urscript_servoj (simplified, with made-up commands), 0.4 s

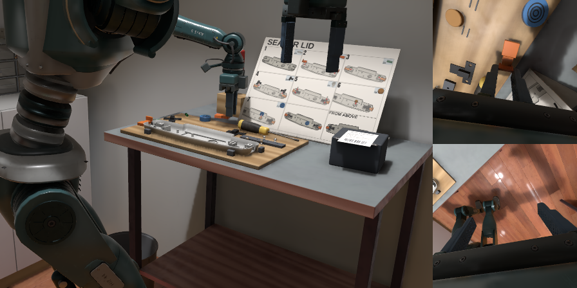R joints -11 119 22 120 -61 84 -143, 347 -332 289, 0 0 -100, 0 -100 0, 110. L joints 83 35 -99 76 -93 76 -8, 545 208 57, 1 0 -100, 77 63 0, 24. Torso joints 396. Base. Camera -222 -956 384, 50 81 -30, 86 -51 4
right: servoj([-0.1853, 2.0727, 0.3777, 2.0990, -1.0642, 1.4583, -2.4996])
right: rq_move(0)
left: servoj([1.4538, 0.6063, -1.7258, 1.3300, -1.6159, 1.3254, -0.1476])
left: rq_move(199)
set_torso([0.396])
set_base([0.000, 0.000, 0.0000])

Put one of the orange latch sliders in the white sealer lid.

right: servoj([-0.1883, 2.0705, 0.3748, 2.1022, -1.0693, 1.4535, -2.4981])
left: servoj([1.4943, 0.5439, -1.7192, 1.4788, -1.6191, 1.3775, -0.0314])
left: rq_move(255)
set_torso([0.398])
set_base([0.000, 0.000, 0.0001])
